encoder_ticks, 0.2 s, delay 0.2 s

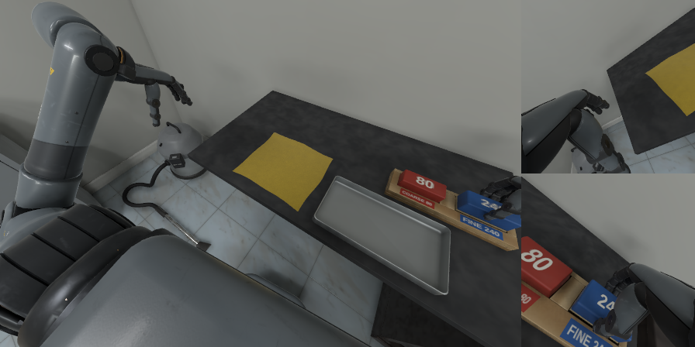R joints 62 99 -74 93 -89 41 -157, 579 -422 60, -1 2 -100, 99 -15 -1, 49, tips 17 11 124, 26 76 125, 6 76 125, -15 76 121. L joints -12 60 46 133 73 -98 17, 406 455 196, 0 0 -100, -100 0 0, 96, tips 17 13 122, 29 -106 123, 6 -107 125, -18 -107 121. Torso joints 532. Base. Camera 117 33 479, 55 27 -79, 44 -90 0
2753,3179,1205,3106,1030,2512,258,49,17,11,124,26,76,125,6,76,125,-15,76,121,1917,2725,2571,3560,2884,930,2238,96,17,13,122,29,-106,123,6,-107,125,-18,-107,121,532,0,0,2048

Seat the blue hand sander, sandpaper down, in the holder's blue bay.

2744,3171,1201,3103,1021,2498,265,34,20,51,114,24,54,119,6,64,121,-14,69,120,1917,2725,2571,3560,2883,930,2238,96,17,13,122,29,-106,123,6,-107,125,-18,-107,121,532,0,0,2048
